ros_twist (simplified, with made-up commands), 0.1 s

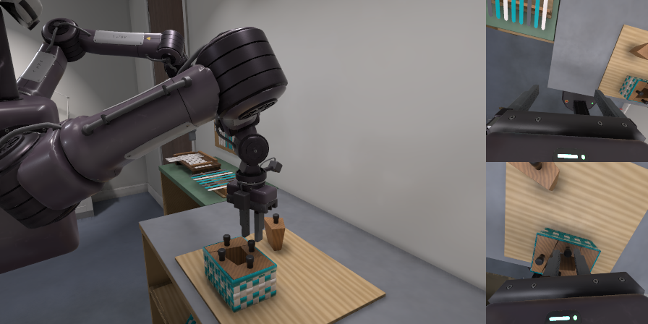R 478 -172 132, 0 0 -100, 24 -97 0, 27. L 524 232 304, 0 0 -100, 0 -100 0, 110. Base. Camera 41 -721 508, 58 77 -28, 79 -61 -2

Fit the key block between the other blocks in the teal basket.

right_twist: {linear: {x: 0.139, y: 0.070, z: 0.093}, angular: {x: 0.01, y: -0.01, z: -0.08}}
right_gripper: {position: 0.044}
left_twist: {linear: {x: 0.000, y: 0.000, z: 0.000}, angular: {x: 0.00, y: 0.00, z: 0.00}}
left_gripper: {position: 0.110}
cmd_vel: {linear: {x: 0.000, y: 0.000}, angular: {z: 0.00}}
